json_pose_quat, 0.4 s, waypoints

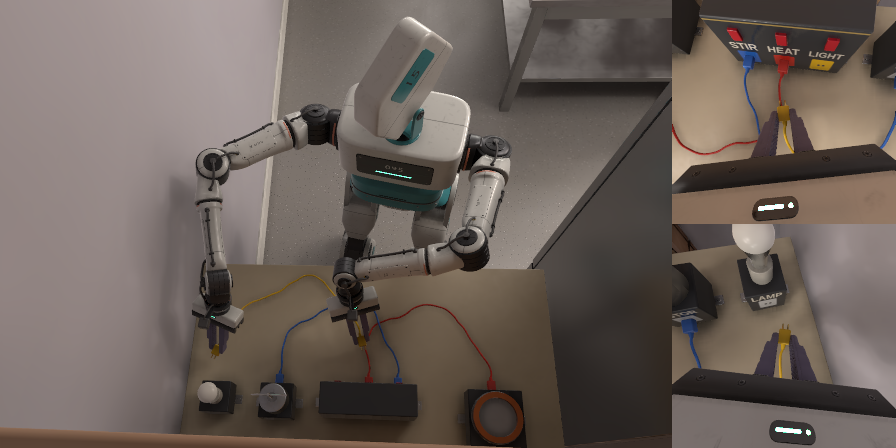R 666 -378 69, 46 -8 -88, -16 -99 0, 21. L 549 2 70, 38 22 -90, 49 -87 -1, 21. Base. Camera 866 104 1594, -38 -15 -91, -25 97 -6
{"right": {"position": [0.666, -0.378, 0.069], "rotation": [0.021, 0.967, -0.079, 0.239], "gripper": 0.021}, "left": {"position": [0.549, 0.002, 0.070], "rotation": [0.060, -0.943, -0.247, -0.215], "gripper": 0.021}, "base": [0.000, 0.000, 0.000]}

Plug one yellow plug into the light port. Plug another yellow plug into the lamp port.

{"right": {"position": [0.682, -0.367, 0.064], "rotation": [-0.009, 0.970, 0.036, 0.241], "gripper": 0.000}, "left": {"position": [0.606, -0.034, 0.066], "rotation": [0.035, -0.963, -0.149, -0.223], "gripper": 0.000}}
